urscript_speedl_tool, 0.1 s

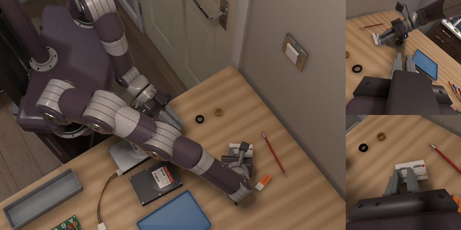R 130 1407 479, 6 71 70, 100 0 -8, 20. L -53 1283 527, 69 35 -64, -56 -31 -77, 12. Camera 2256, -5 91 40, 100 5 0

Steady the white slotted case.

speedl(in_tool([0.000, 0.000, 0.000, 0.00, 0.00, 0.00]), a=5) # right
rq_move(226) # right
speedl(in_tool([0.000, 0.000, 0.000, 0.00, 0.00, 0.00]), a=5) # left
rq_move(222) # left
